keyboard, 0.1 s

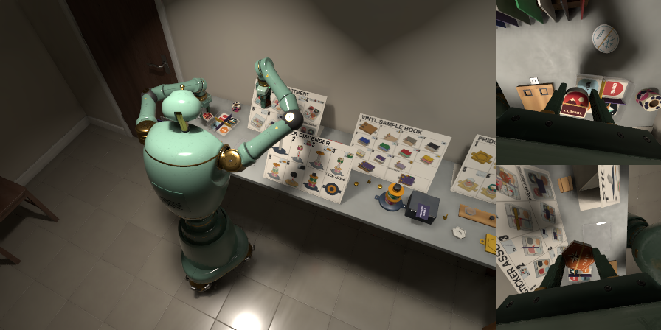R 9 1122 1289, 0 100 2, -42 1 -91, 51. L -354 1341 1471, -1 100 0, 70 1 71, 44. Base. Camera 1455, -6 78 62, 100 7 0

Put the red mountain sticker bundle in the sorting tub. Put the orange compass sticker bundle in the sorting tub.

R> x10 L> d10 f6 w7 e7 x10
